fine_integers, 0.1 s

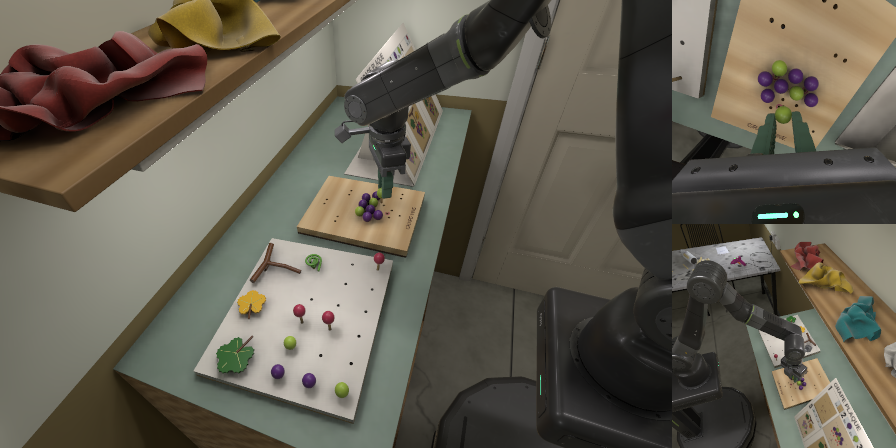R 516 -212 90, 0 0 -100, 52 -85 0, 20. Base. Camera 356 394 583, 31 -66 -69, -93 -37 -6
51635,-21154,9047,-30242,-8466,-37,1950,0,0,0

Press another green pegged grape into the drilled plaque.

51555,-21017,9062,-30239,-8461,-38,0,-11,-6,0
